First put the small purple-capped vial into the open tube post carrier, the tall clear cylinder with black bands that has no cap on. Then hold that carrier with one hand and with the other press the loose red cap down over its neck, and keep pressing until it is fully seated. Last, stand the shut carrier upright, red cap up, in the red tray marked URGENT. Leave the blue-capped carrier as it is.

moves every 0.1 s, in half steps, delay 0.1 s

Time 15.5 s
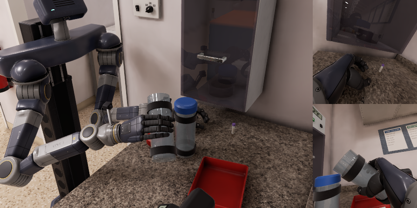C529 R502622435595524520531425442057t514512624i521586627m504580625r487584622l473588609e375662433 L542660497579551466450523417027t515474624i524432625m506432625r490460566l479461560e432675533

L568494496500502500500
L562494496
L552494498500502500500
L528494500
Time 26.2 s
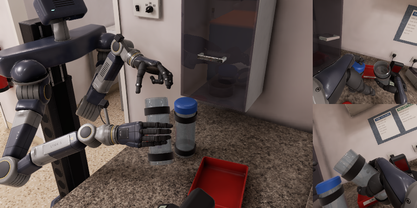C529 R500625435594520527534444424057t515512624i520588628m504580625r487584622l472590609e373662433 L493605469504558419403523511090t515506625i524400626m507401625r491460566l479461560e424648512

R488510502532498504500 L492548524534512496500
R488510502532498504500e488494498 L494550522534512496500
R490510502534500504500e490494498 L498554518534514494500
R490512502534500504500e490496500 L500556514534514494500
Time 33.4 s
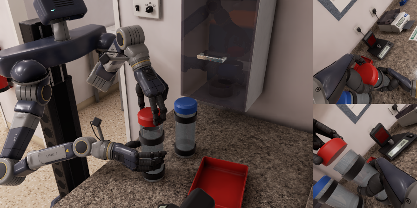C529 R495643435592506538538497408057t515512624i520588628m504580625r488584622l472587609e365669441 L491611433500600499444501583071t515495625i523409625m506409625r490458556l478458551e443609504

Rr500495499l502496501 L500524504502500502500
L500522504
L500520504
L498518504
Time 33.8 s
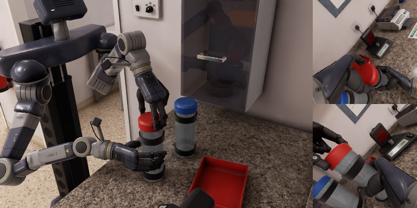C529 R495643435592506538538497408057t515512624i521588628m504580625r487584622l472587609e365669441 L491616433498600501445498583071t515495625i523409625m506409625r490458556l478458551e443612504

L498518504
L498518504
L500524504t502458492m500521497r500499500
L500530502
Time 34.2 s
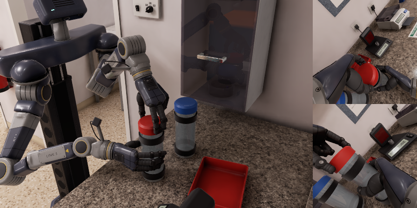C529 R495643435592506538538497408057t515512624i521588628m504580625r487584622l472587609e365669441 L491618433499600500444499583071t515495625i523410625m506410625r490458556l478458551e442615504

L500530502
hold
hold
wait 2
L500528504
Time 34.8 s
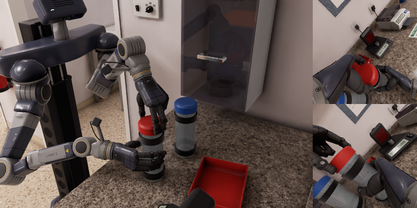C529 R495643435592506538538497408057t515512624i521588628m504580625r487584622l472588609e365669441 L491619433499600499444500583071t515495624i523410625m506410625r490457556l478458551e442616504

L500518504
L500510502
L500500502
L500492504
hold
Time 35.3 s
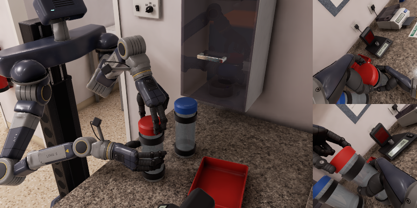C529 R495643435592506538538497408057t515512624i521588628m504580625r487584622l472588609e365669441 L491618433499600501444499583071t515495624i523410625m506410625r490457556l478458551e443615504

hold
L496494506
Rt499535492l500496501
Lt502467496i499517500m500516498
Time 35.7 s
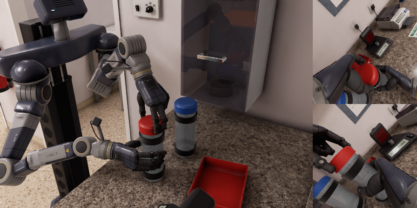C529 R495643435592506538538497408057t515512624i521588628m504580625r487584622l472587609e365669441 L491618433499600501444499583071t515495624i523410625m506409625r490457556l478458551e443614504

Lt501489500i500506500m500505500
L500496504t500501500i500499500m500499500
Lt500502500i500498500m500498500
Lt500503500i500497500m500497500
Lt500504500i500497500m500497500
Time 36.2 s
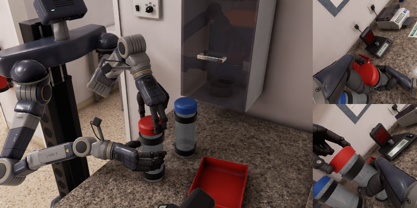C529 R495643435592507538538497408057t515512624i521588628m504580625r487584622l472588609e365669441 L491618433499600501445499583076t515498624i524407625m506407625r490457556l478458551e443614504

Lt500511500i500493501m500490500r500502504l501502503
Lt500509500m500493500r500501503l501503504
Lt500504500m500497500r500502507l500501503
Lr500500504l500501502
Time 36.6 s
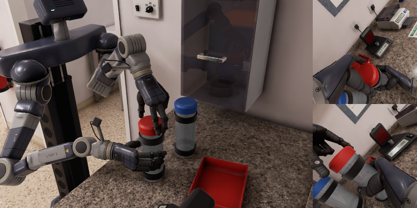C529 R495643435592506538538497408057t515512624i521588628m504580625r487584622l472587609e365669441 L491618433498600501445498583094t515508624i524400626m507398625r490458559l478460554e443614504

L500494504i500499499r500500504l500500502
L500472506498500498500r500500502
L502450512496500496500r500500502l501500502
L512446536488498492500r500500502
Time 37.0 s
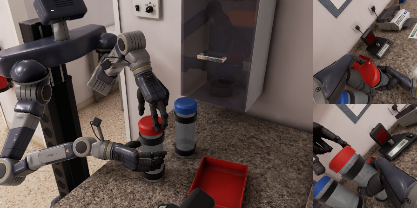C529 R495643435592506538538497408057t515512624i521588628m504580625r487584622l472588609e365669441 L491614433500600500445500583091t515507625i523403627m507399625r490459564l478460556e443612504

R500494504 L522456560480498486500l500500502
R500470504 L526472572476498482500r500501501l500500502
R502446502 L528482576474496482500
R518436494e528454456 L528486576476496482500e480550504
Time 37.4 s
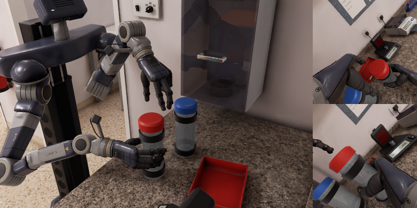C529 R495639435592506538538497408057t515512624i521588628m504580625r487584622l472587609e365668439 L497605445511598484444519581091t515507625i523404627m507399625r490460566l478461559e440617504

R540438486e548448450 L526488570478496482500
R564460480e566460462 L522492556482496486500
R582484474e578474476 L518496542486498490500
R588494468500502498500e580476484 L510496524
